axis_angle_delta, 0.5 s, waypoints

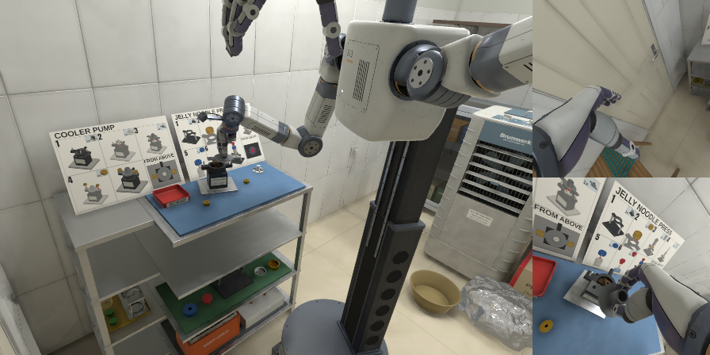R 440 -350 193, 0 0 -100, 10 -100 0, 23, tips 15 28 124, 24 66 125, 6 66 125, -10 40 58, -21 41 53. L 443 400 646, 0 0 -100, -100 0 0, 96, tips 15 12 123, 21 -106 124, 4 -106 125, -13 -107 122, -28 -104 102. Camera 548 763 676, -22 -86 -47, -97 22 6

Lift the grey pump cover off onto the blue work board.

right position: -4.3 8.1 -8.0; rotation: 0.12 0.97 -0.21 0.2; gripper: 0.8; thumb: 0.1 1.3 -0.4; index: -0.1 -0.7 -0.2; middle: 0.0 -0.7 -0.3; ring: 0.0 0.0 -0.1; little: 0.0 0.0 -0.1
left position: -0.1 0.1 0.0
